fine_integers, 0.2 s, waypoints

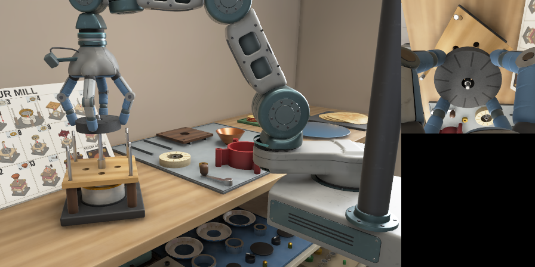R 471 405 219, 0 0 -100, 74 -68 0, 90, tips 0 -55 157, 54 0 157, 0 54 157, -54 0 157. Base. Camera -265 817 397, 68 -69 -26, -71 -70 0
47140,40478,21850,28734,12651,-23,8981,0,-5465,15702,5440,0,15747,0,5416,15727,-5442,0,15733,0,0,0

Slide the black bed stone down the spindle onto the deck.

47073,40427,17931,28730,12656,2,7497,0,-3835,15425,2911,0,15174,0,2798,15137,-2824,0,15135,-3,0,5
